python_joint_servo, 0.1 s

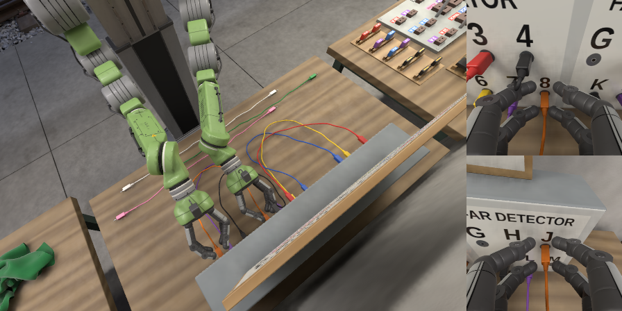R joints 0 8 62 36 159 54 -106, 794 -216 140, 86 -8 -51, -1 -99 14, 20, tips 18 -18 146, 18 18 146, -18 18 147, -18 -18 147. L joints -28 27 29 36 124 43 -51, 791 -59 74, 92 0 -40, 0 -100 0, 21, tips 18 18 147, 18 -18 147, -18 -14 146, -18 13 146. Torso joints 678. Base. Camera 874 -154 710, -40 19 -90, 59 80 -10
right.servo_j([-0.007, 0.132, 1.077, 0.631, 2.769, 0.937, -1.842])
right.gripper.move(0.020)
right.move_thumb(0.018, -0.018, 0.146)
right.move_index(0.018, 0.018, 0.146)
right.move_middle(-0.018, 0.018, 0.147)
right.move_ring(-0.018, -0.018, 0.147)
left.servo_j([-0.490, 0.478, 0.503, 0.625, 2.160, 0.759, -0.882])
left.gripper.move(0.021)
left.move_thumb(0.018, 0.018, 0.147)
left.move_index(0.018, -0.018, 0.147)
left.move_middle(-0.018, -0.014, 0.146)
left.move_ring(-0.018, 0.013, 0.146)
torso.move(0.678)
base.move(0.000, 0.000, 0.000)

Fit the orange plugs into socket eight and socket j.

right.servo_j([-0.007, -0.024, 1.180, 0.731, 2.738, 0.993, -1.844])
right.move_index(0.018, 0.018, 0.147)
right.move_middle(-0.018, 0.019, 0.147)
right.move_ring(-0.018, -0.019, 0.147)
left.servo_j([-0.514, 0.316, 0.631, 0.734, 2.155, 0.854, -0.942])
left.gripper.move(0.020)
left.move_index(0.018, -0.019, 0.147)
left.move_middle(-0.018, -0.019, 0.147)
left.move_ring(-0.018, 0.019, 0.147)
